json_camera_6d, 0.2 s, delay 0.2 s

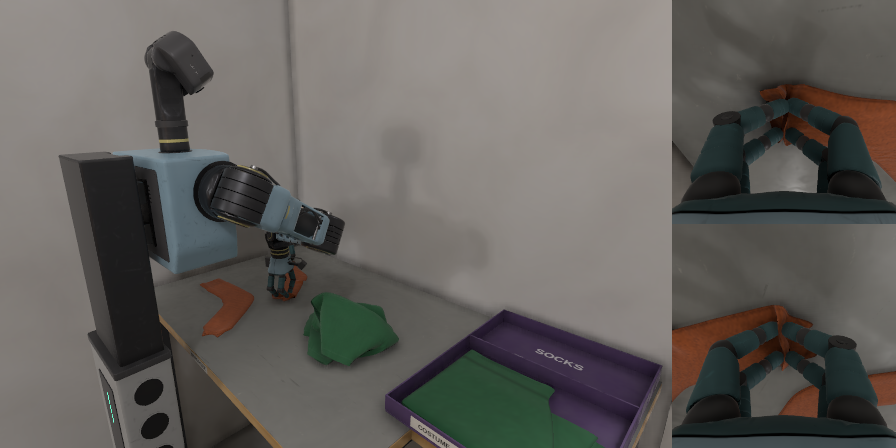R -175 229 1264, 2 96 27, -37 26 -89, 0, tips 19 -11 128, 19 5 126, -19 9 127, -19 -8 127. L -205 151 1539, 3 96 27, 57 21 -79, 0, tips 19 9 127, 19 -3 124, -19 -8 126, -19 8 127. Base. Camera 574, -3 -96 -27
{"right": {"position": [-0.175, 0.229, 1.264], "rotation": [0.929, 0.081, -0.361, -0.370, 0.263, -0.891], "gripper": 0.000, "thumb": [0.019, -0.011, 0.128], "index": [0.019, 0.005, 0.126], "middle": [-0.019, 0.009, 0.127], "ring": [-0.019, -0.008, 0.127]}, "left": {"position": [-0.205, 0.151, 1.539], "rotation": [0.822, -0.176, 0.542, 0.569, 0.211, -0.795], "gripper": 0.000, "thumb": [0.019, 0.009, 0.127], "index": [0.019, -0.003, 0.124], "middle": [-0.019, -0.008, 0.126], "ring": [-0.019, 0.008, 0.127]}, "base": [0.000, 0.000, 0.000]}

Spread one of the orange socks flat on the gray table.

{"right": {"position": [-0.173, 0.231, 1.268], "rotation": [0.929, 0.081, -0.362, -0.370, 0.263, -0.891], "gripper": 0.019, "thumb": [0.019, -0.018, 0.131], "index": [0.019, 0.017, 0.131], "middle": [-0.019, 0.018, 0.131], "ring": [-0.019, -0.018, 0.131]}, "left": {"position": [-0.203, 0.155, 1.536], "rotation": [0.822, -0.175, 0.542, 0.569, 0.210, -0.795], "gripper": 0.020, "thumb": [0.019, 0.018, 0.131], "index": [0.019, -0.019, 0.132], "middle": [-0.019, -0.017, 0.131], "ring": [-0.019, 0.017, 0.131]}, "base": [0.000, 0.000, 0.000]}
